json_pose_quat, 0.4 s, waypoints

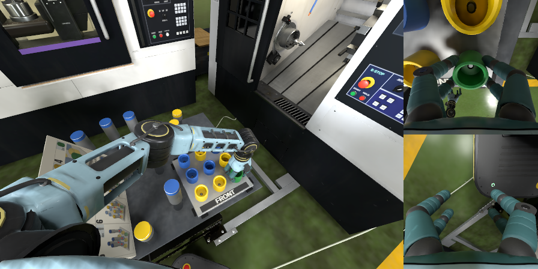R 87 -235 508, 0 0 -100, 0 100 0, 63, tips 19 -40 131, 19 40 131, -19 40 131, -19 -40 131. L 494 -21 864, -1 -1 -100, 71 -71 0, 34, tips 19 25 130, 19 -26 131, -19 -26 131, -19 26 131. Base. Head 17 49. Camera 128 22 1509, 63 20 -75, 30 -96 0
{"right": {"position": [0.087, -0.235, 0.508], "rotation": [0.001, 0.000, -1.000, 0.000], "gripper": 0.063, "thumb": [0.019, -0.040, 0.131], "index": [0.019, 0.040, 0.131], "middle": [-0.019, 0.040, 0.131], "ring": [-0.019, -0.040, 0.131]}, "left": {"position": [0.494, -0.021, 0.864], "rotation": [0.002, 0.924, 0.382, -0.008], "gripper": 0.034, "thumb": [0.019, 0.025, 0.130], "index": [0.019, -0.026, 0.131], "middle": [-0.019, -0.026, 0.131], "ring": [-0.019, 0.026, 0.131]}, "base": [0.000, 0.000, 0.000], "head": [0.300, 0.850]}

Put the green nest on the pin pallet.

{"right": {"position": [0.087, -0.234, 0.508], "thumb": [0.019, -0.039, 0.131]}, "left": {"gripper": 0.041, "thumb": [0.019, 0.029, 0.131], "index": [0.019, -0.030, 0.131], "middle": [-0.019, -0.031, 0.131], "ring": [-0.019, 0.030, 0.131]}}
